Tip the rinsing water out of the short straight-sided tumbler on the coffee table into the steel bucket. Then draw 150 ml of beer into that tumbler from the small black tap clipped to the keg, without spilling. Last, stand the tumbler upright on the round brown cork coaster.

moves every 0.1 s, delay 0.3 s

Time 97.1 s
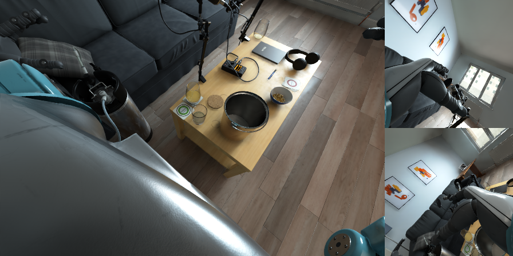C565 R568529294406503533533499594096t515488623i521606624m504606625e586588217 L419547329592498539536541416096t515512623i521394624m504394625e433605266

hold
R500503500e505501496 L500502500e498501494
R501510501e513505489 L501508501e495505485
R502518501e519512486 L501516501e494510480
R502524502499500501500e519518486 L501523501499500501500e496514481
R501528501e516520486 L501528501e499515484
R500525500e513520490 L500525501e500515488
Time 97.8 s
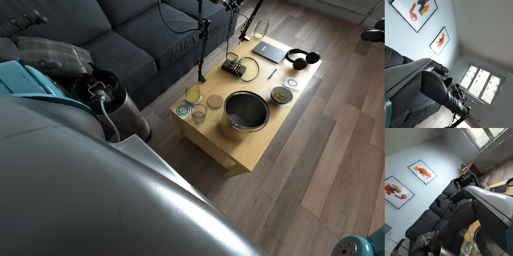C565 R568534293406503533533499595096t515488623i521606624m504606625e588591214 L418551326592498540537541417096t515512623i521394624m504394625e431608261

R500522500e512520494 L500522500e500515492
R500519500e512519497 L500520500e500515494
R500520500e512519496 L500520500e501515495
R499520500e511518496 L500520499e501515495
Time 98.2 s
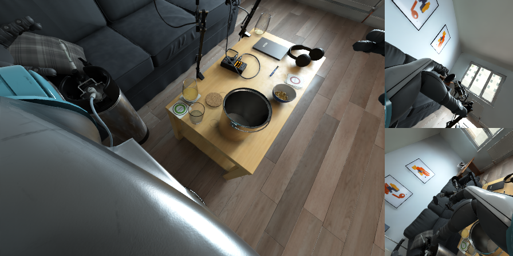C565 R564535289406503534534500594096t515488623i521606624m504606625e590590204 L414552325592499539536541416096t515512623i521394624m504394625e426604252

R499519499e512518496 L499519499e501515495
R499516498e513516497 L499517499e500514496
R499510498501500499500e515512500 L499513499501500499500e498512496
R499503499e511504499 L499506499e498506496
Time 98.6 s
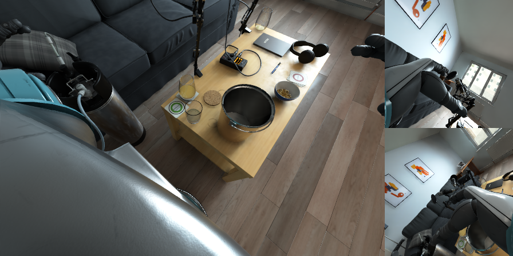C565 R560530290405503532532500595096t515488623i521606624m504606625e592584203 L410547323592499540537540416096t515512623i521394624m504394625e423597248

Re505499498 Le499501497
R499499499
hold
hold
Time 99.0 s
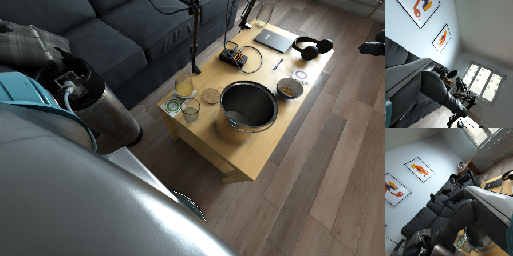C565 R554525284405503532532499595096t515488623i521606624m504606625e593581198 L404543317592498540538541417096t515512623i521394624m504394625e417594241

R506500497 L506504504500501503500e503505509
R513499493500501500500 L513508509501502507500e505509518
R522498488499502500500 L524513517502504513500e504509520
R530496482498503500500 L533519522502505518500e502507517
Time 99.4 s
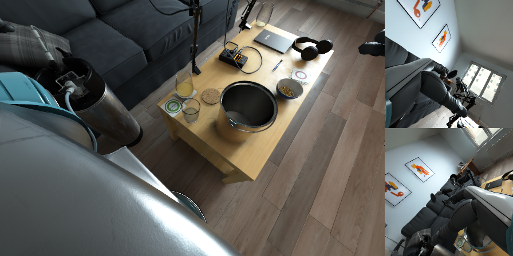C565 R556527278406503533533499594096t515488623i521606624m504606625e594581192 L406545313592498539537541416096t515512623i521394624m504394625e418595236

R537494477498504500500 L541523526502506522500e502506517
R540494475499504500500 L545525529503507524500
R537494475499504500500 L546527530504508525500e496502513
R533496478499504501500 L547528529504508526500
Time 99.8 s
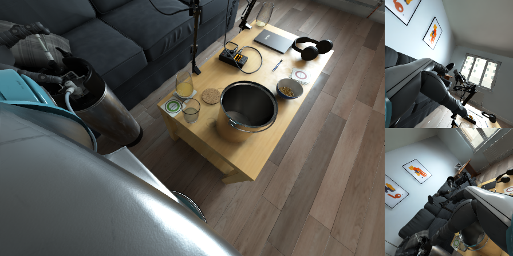C565 R567525272407504536536501593096t515488623i521606624m504606625e596580186 L418552321593517534522549416096t515512623i521394624m504394625e420598243

R524497484499503501500 L547529527504507527500
R516498489 L548529527504507527500
L548529527505508527500
R502500499 L549529526505508527500
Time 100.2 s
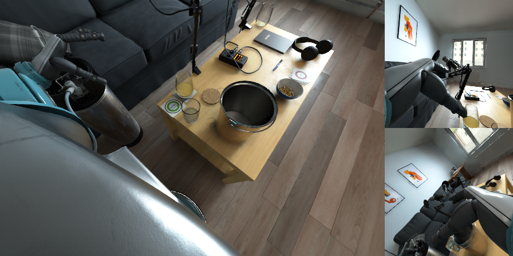C565 R580523263409504542542502591096t515488623i521606624m504606625e597577176 L435563331586544526496556418096t515512623i521394624m504394625e419600250

L550530524506508528500
L551531521506508529500
R500500500 L553531517507507531500
L554531513508507532500
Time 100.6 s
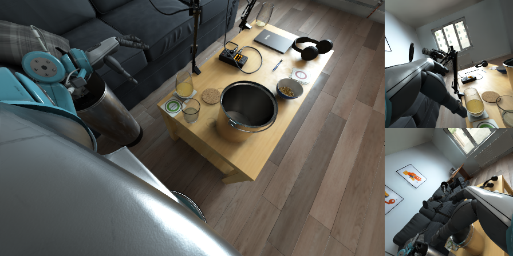C565 R585522261410504543543503590096t515488623i521606624m504606625e597576174 L455577343565573521464554424096t515512623i521394624m504394625e417600260

L554529504510507533500
L553528495511507533500e524502532
L548525482513506532500
L541523470515505531500
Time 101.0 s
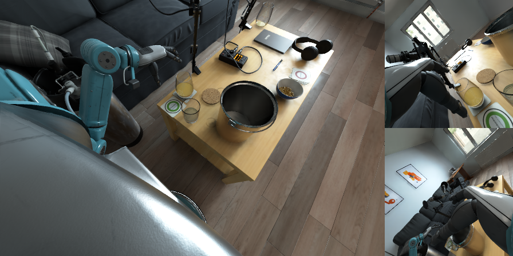C565 R585522261410504542543503590096t515488623i521606624m504606625e597576174 L479593351524594525431535436096t515512623i521394624m504394625e417600276

L528520460515505527500
L517517455513505521500
L507512463509504513500
L503507475506503507500
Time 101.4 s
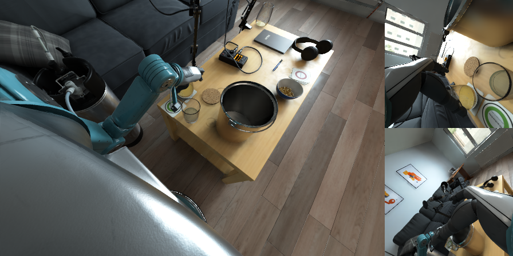C565 R588528259410504543543503590096t515488623i521606624m504606625e600581173 L499608343487590541416512446096t515512623i521394624m504394625e432606285

L501503488
hold
L500501500500500501500
hold
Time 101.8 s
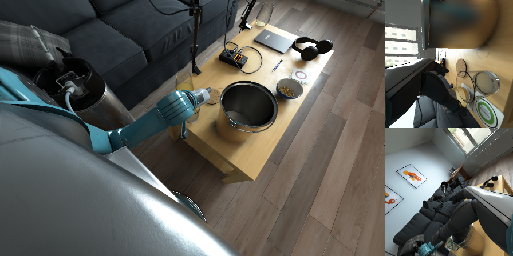C565 R588528259410504543543503590096t515488623i521606624m504606625e600581173 L503612327471578555412501453096t515512623i521394624m504394625e434608279

L500500500
L500501500
L499505499
L497512498
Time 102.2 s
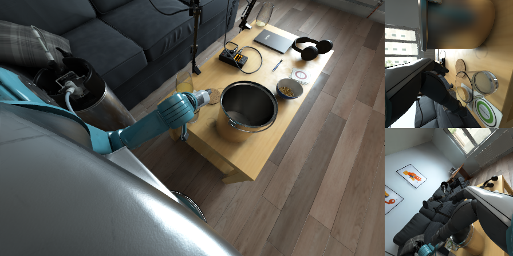C565 R588528259410504543543503590096t515488623i521606624m504606625e600581173 L502613327470578556412500453096t515512623i521394624m504394625e434609278

L497521498
L497527498t500498501i500502501m500503500
L499525499t500496501i500505501m500505500
L500519500m500505500
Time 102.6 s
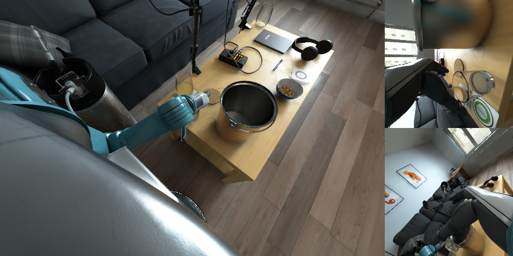C565 R588528259410504543543503590096t515488623i521606624m504606625e600581173 L502616327470578556412500453096t515512623i521394624m504394625e432608277

L500514500t500497501m500501500
L500510500t500490502i500505501m500502500
L500506500t500497500i500502500m500502500
Lt500494501i500504501m500503500
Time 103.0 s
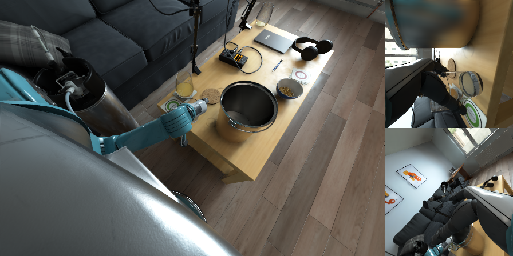C565 R588528259410504543543503590096t515488623i521606624m504606625e600581173 L501625326470578556412500453095t515508624i521399625m504398625e427608274

Lt500486501i500509501m500506500
Lt500503499i500498499m500501500
Li500498499m500502500
Li500495499m500505500
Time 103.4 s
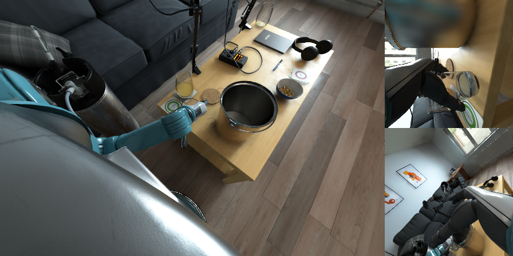C565 R588528259410504543543503590096t515488623i521606624m504606625e600581173 L501628326470578556412500453086t515503625i521403626m504400625e426607273

Li500499500m500505500
Lm500505500
Lm500505500
Lm500505500
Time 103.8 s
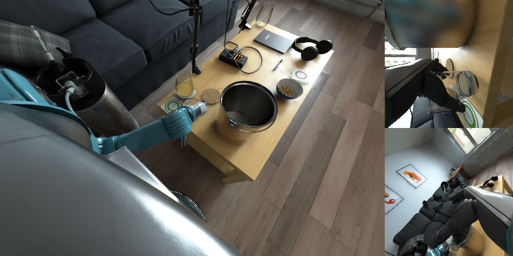C565 R588528259410504543543503590096t515488623i521606624m504606625e600581173 L501628326470578556412500453085t515505624i521403625m504406625e426607273

Lt500493501i500503501m500502500
Lt500478502i500513502m500505500
Lt501464500i499522501m500509499
Lt502465497i499522499m500511498
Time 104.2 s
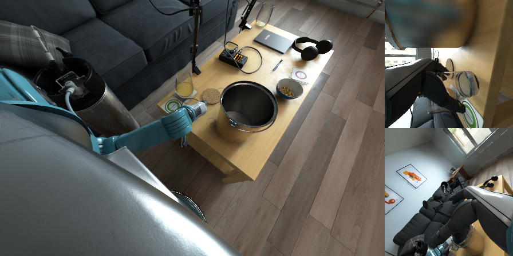C565 R588528259410504543543503590096t515488623i521606624m504606625e600581173 L501628326470578556412500453084t515505624i521402626m504410625e426607273

Lt502467496i499520499m500515498
hold
Li500520499
hold
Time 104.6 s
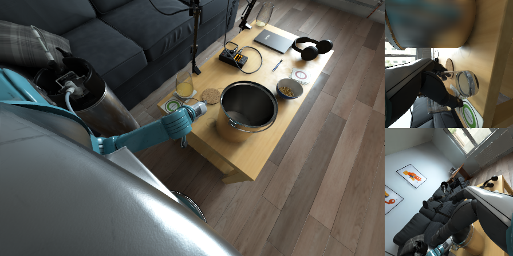C565 R588528259410504543543503590096t515488623i521606624m504606625e600581173 L501628326470578555412500453069t515494626i521410627m504411625e426607273

hold
L501493502499501500500
L503484504498503500500
L506470510497505501500
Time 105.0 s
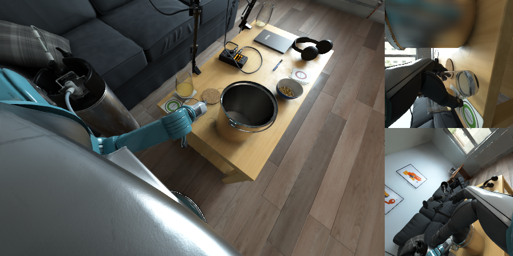C565 R588528259410504543543503590096t515488623i521606624m504606625e600581173 L501628326470578556412500453068t516495626i521411626m504412625e427607273

L509459513495507502500
L511453514490508503500t499467496
L512454511487508503500
L509463505488506502500
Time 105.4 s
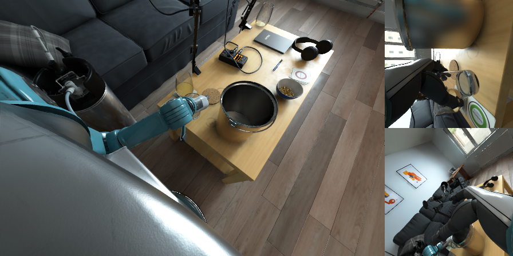C565 R588528259410504543543503590096t515488623i521606624m504606625e600581173 L503619329472579554409497458068t517495626i521411626m504412625e429608278

L505473499491504501500
L503479497493503501500e519492520
L506479497494504500500e504480538
L506476495492504500500e484458564
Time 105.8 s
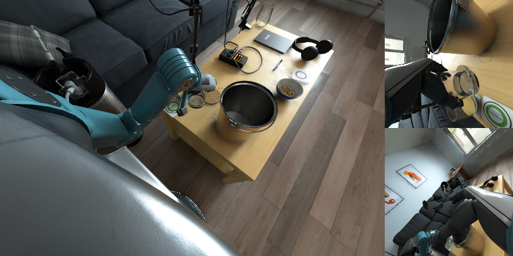C565 R588528259410504543543503590096t515488623i521606624m504606625e600581173 L507603332474586543406487469068t516495626i521411626m504412625e446606293

L505468490487505501500e483440573
L506461484483506502500e496436562
L512458480482506501500e512444544
L519461476482506501500e523454530
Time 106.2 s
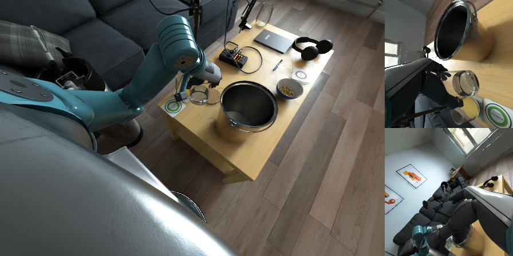C565 R585523261410504542543503590096t515488623i521606624m504606625e597576174 L506587331476590535404483476068t515495626i521411626m504412625e444591311

L529469473482506501500e531462520
L537478472482505501500e533468513
L543488471482505502500e533473507
L544496472482504503500e531477503
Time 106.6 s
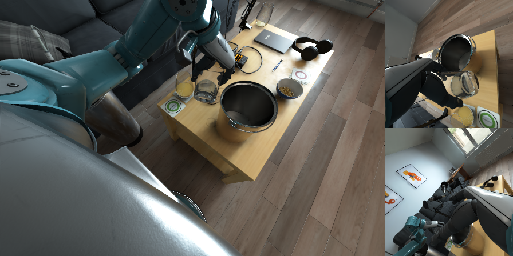C565 R588528259410504543543503590096t515488623i521606624m504606625e600581173 L514578321476595517403477489068t515495625i521411626m504412625e451572330

L541502475481503503500e526483500
L535506480481501503500e521490498
L526506488481500503500e515500496
L517506494481499503500
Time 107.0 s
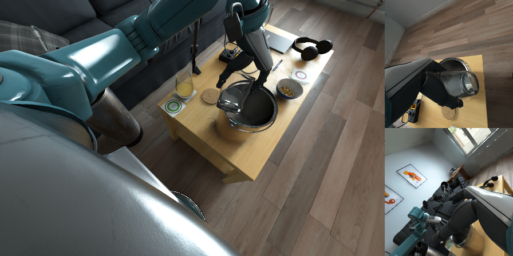C565 R588528259410504543543503590096t515488623i521606624m504606625e600581173 L531573309472596495404472503068t515495625i521411626m504412625e466560334

L511507498481499503500
L508508500481499503500
L505507502482498503500
L504507503482498503500
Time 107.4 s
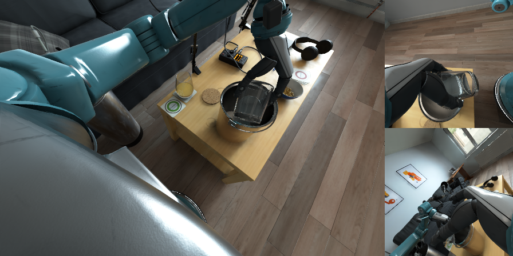C565 R588528259410504543543503590096t515488623i521606624m504606625e600581173 L541575302466589469406469512068t514495625i521411626m504412625e473559332

L503507503482498503500
L502507503482498504500t503467496
L501506503482498504500
L501504503482498504500
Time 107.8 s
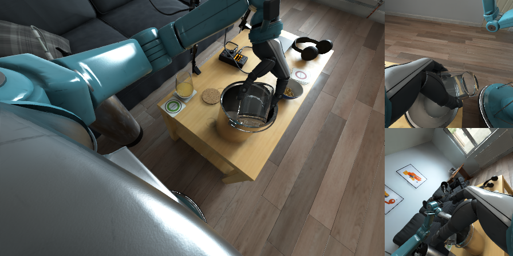C565 R588528259410504543543503590096t515488623i521606624m504606625e600581173 L544578301463573443407468520068t514495625i521411626m504412625e474564330

L500504502482498504500
L500503503482498503500
L500503503483498503500
L500503502485498503500
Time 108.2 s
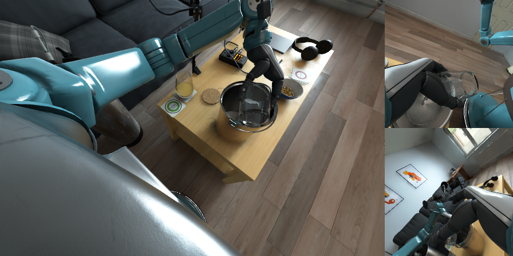C565 R588528259410504543543503590096t515488623i521606624m504606625e600581173 L544579302461556427408469525068t514495625i521411626m504412625e475568327

L500502501489499503500
L500501501493499502500t504467496
hold
L500500500499500500500
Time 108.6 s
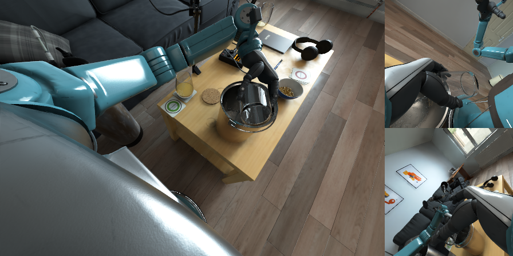C565 R588528259410504543543503590096t515488623i521606624m504606625e600581173 L544580302461534414409471530068t514495625i521411626m504412625e477572324

hold
hold
hold
hold
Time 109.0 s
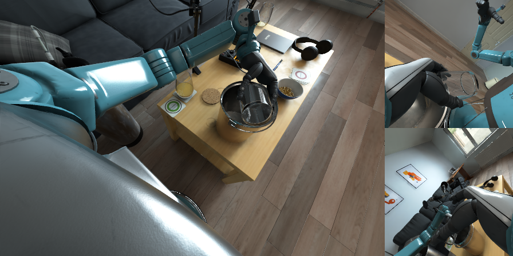C565 R588528259410504543543503590096t515488623i521606624m504606625e600581173 L545580302462528412409472531068t515495625i521411626m504412625e477573324

L500499500
hold
hold
hold
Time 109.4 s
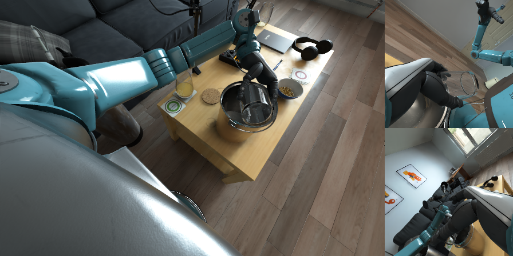C565 R588528259410504543543503590096t515488623i521606624m504606625e600581173 L545580302461528412409472531068t515495625i521411626m504412625e477573324

hold
hold
hold
hold
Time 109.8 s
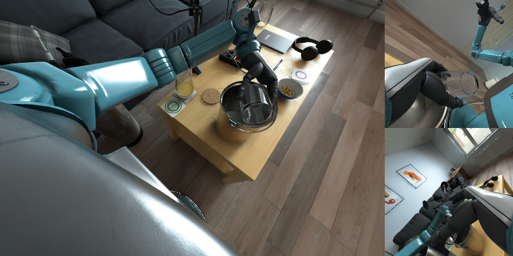C565 R588528259410504543543503590096t515488623i521606624m504606625e600581173 L545580302461528412409472531068t515495625i521411626m504412625e477573324

hold
hold
L495498504502499501500
L489496508504498503500
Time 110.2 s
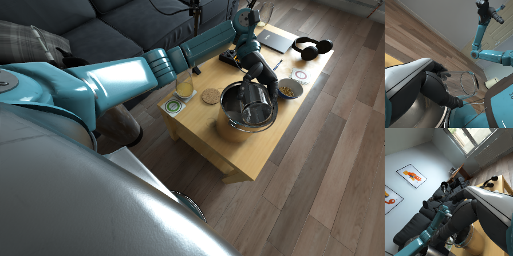C565 R588528259410504543543503590096t515488623i521606624m504606625e600581173 L545580302461528412409472531068t515495625i521411626m504412625e477573324

L481493514508496505500
L475491519512494507500
L470490523514493508500e467486517
L468491524514493508500e466484516
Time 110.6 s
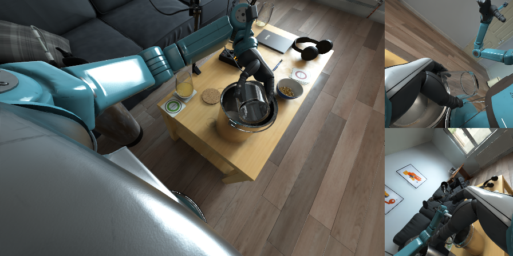C565 R588528259410504543543503590096t515488623i521606624m504606625e600581173 L541579305462531413409468527068t515495625i521411626m504412625e475573325

L466495524514493508500
L466499523514493508500e465482511
L466502523514493509500e463479509
L466504523514492509500e465482506
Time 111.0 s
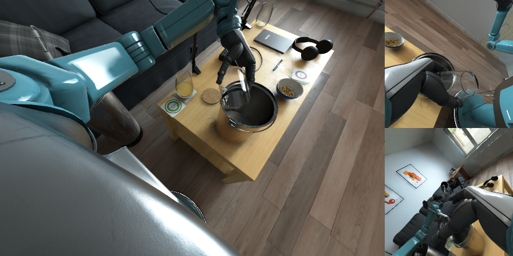C565 R585523261410504542543503590096t515488623i521606624m504606625e597576174 L525571316468545417412454509068t515495625i521411626m504412625e458562333

L465507523514492509500
L465508522514493509500
L466509522514493509500
L466510522514492509500
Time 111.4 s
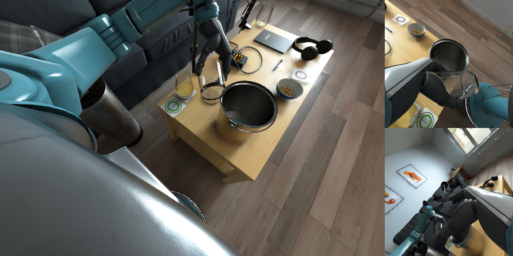C565 R585523261410504542543503590096t515488623i521606624m504606625e597576174 L512572325470557423418444491068t515495625i521411626m504412625e442555337

L465510522514492509500
L465510522515493509500
L466510522515493509500
L466511521514492509500
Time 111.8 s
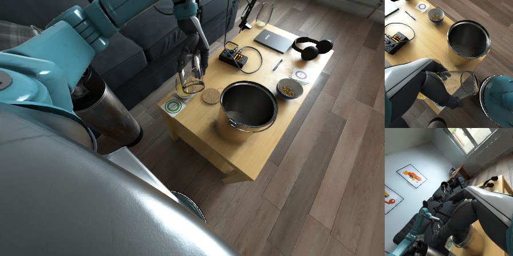C565 R585523261410504542543503590096t515488623i521606624m504606625e597576174 L495578336470569434430437466068t516495625i521411626m504412625e429550336

L466511521514492509500
L466511521514493509500
L466510521514493509500
L467510521514492509500
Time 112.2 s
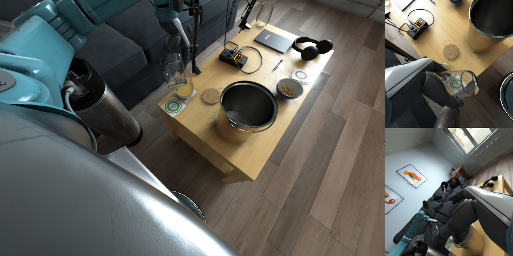C565 R585523261410504542543503590096t515488623i521606624m504606625e597576174 L480583346467578447443439445068t516495625i521411626m504412625e418546333

L467511521514492509500
L466511520515493509500
L466511520515493508500
L466511520514492508500t500468496i499520499
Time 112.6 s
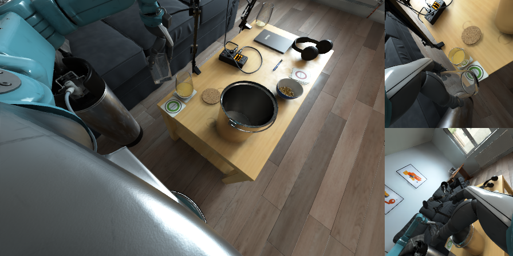C565 R585523261410504542543503590096t515488623i521606624m504606625e597576174 L466588356462583460459446427068t516495625i521411626m504412625e409543329

L466511521514492509500
L465511522515492509500
L464512522515492509500
L463512521514492509500
